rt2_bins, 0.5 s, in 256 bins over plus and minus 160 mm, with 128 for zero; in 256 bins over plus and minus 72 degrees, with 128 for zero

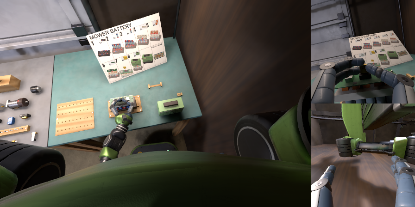R -2 -227 1158, -13 -2 99, -99 3 -13, 126, tips 0 -75 146, 12 74 147, -12 74 147. L 411 143 990, 97 9 22, 15 -95 -29, 6, tips 0 14 129, 12 -6 129, -12 -13 131. Base. Head -7 68. Camera 85 -7 1677, 37 -4 -93, -12 -99 0

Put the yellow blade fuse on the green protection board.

0 128 128 128 128 128 128 0 128 128 128 128 128 128 128 128 128 128 128 127 128 128 128 255 128 128 128 128 128 128 128 128 128 128 128 128 128 128
